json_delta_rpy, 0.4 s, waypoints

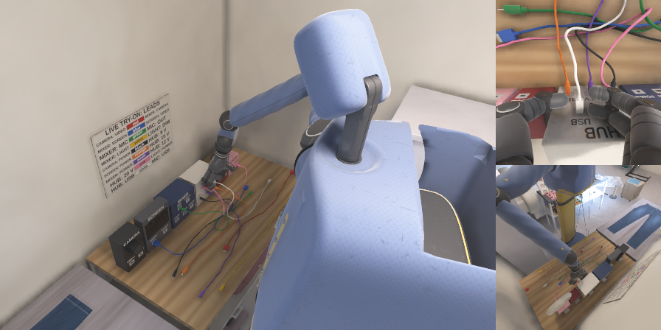R 569 -727 89, 20 -1 -98, 33 94 6, 30, tips 0 -27 159, 15 25 159, -15 26 159. Base. Camera 96 514 1234, 19 -76 -61, -96 -28 4

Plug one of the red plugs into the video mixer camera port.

{"arm": {"position": {"x": -46.3, "y": -27.2, "z": 21.3}, "rotation": {"roll": -0.2, "pitch": 0.6, "yaw": -9.1}, "grip": 0.29, "thumb": {"thumb_x": 0.0, "thumb_y": -5.9, "thumb_z": -0.2}, "index": {"index_x": 0.0, "index_y": 7.2, "index_z": 0.9}, "middle": {"middle_x": 0.0, "middle_y": 6.5, "middle_z": 0.6}}, "base": {"forward": -0.1, "left": 0.1, "turn_left": 0.0}}
